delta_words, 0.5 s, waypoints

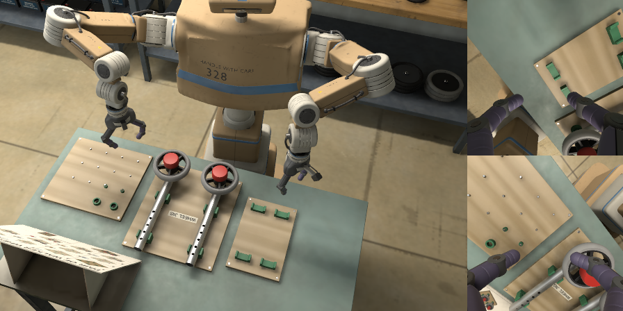R -329 1172 912, 1 100 0, 88 0 47, 62, tips 0 -39 139, 0 39 140. L 191 1172 753, 0 100 0, -73 0 -68, 57, tips 0 37 146, 0 -36 147. Base. Camera 1344, 1 81 59, 100 -1 0

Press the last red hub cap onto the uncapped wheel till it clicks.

done
